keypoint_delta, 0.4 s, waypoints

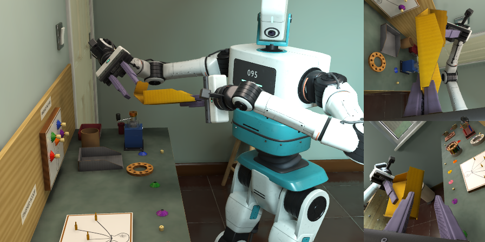R -151 340 1284, 50 34 -80, -66 75 -9, 42. L 17 362 1219, -59 30 75, -8 -95 31, 1. Base. Camera 657, 1 33 94, 100 -2 0

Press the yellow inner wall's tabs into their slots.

R535495493500500500500500500 L500500500500504499499496501 B500500500
